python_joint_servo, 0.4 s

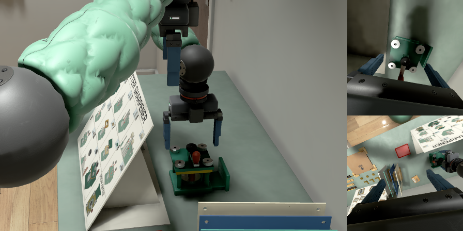R joints 101 37 -85 107 -79 99 -109, 722 -85 443, 0 0 -100, 0 100 0, 110. L joints 99 38 -119 99 93 -66 -27, 799 181 126, 0 0 -100, 100 9 0, 110. Torso joints 740. Camera 646 -1041 845, 8 88 -46, 100 -7 2
right.servo_j([1.757, 0.649, -1.478, 1.872, -1.375, 1.719, -1.898])
right.gripper.move(0.110)
left.servo_j([1.732, 0.661, -2.076, 1.725, 1.628, -1.149, -0.463])
left.gripper.move(0.110)
torso.move(0.740)

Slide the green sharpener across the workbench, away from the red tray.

right.servo_j([1.757, 0.650, -1.478, 1.873, -1.375, 1.719, -1.897])
left.servo_j([1.676, 0.643, -2.098, 1.694, 1.587, -1.096, -0.457])
